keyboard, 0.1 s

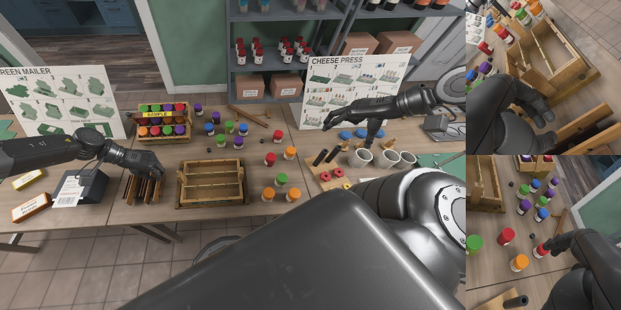R 327 387 328, 0 100 0, -81 0 59, 96, tips 15 -12 123, 23 106 124, 6 106 125, -10 40 67, -21 39 60. L -284 567 285, 7 100 0, -100 7 -6, 10, tips 15 -34 124, 23 -59 125, 7 -59 125, -10 -40 66, -22 -39 60. Base. Head -27 56. Camera 1459, 0 83 56, 100 0 0

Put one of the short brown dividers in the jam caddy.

L> a1 f7 x1
